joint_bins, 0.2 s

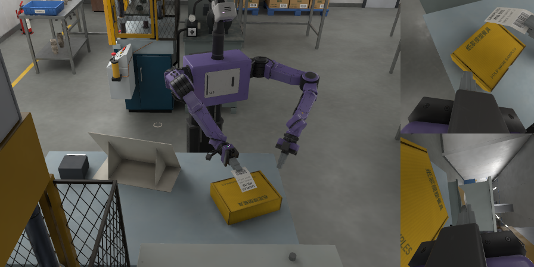R joints 114 11 27 112 -26 92 -147, 605 -109 1021, 99 8 -12, 12 2 99, 0. L joints 89 43 79 90 -71 -48 2, 619 98 997, 35 -50 -79, -81 -59 1, 0. Torso joints 827. Base. Camera 1689 -695 2047, -77 29 -56, 34 94 1

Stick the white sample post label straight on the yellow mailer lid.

114 110 135 123 134 153 116 4 127 107 130 106 133 126 126 1 127 128 128 128
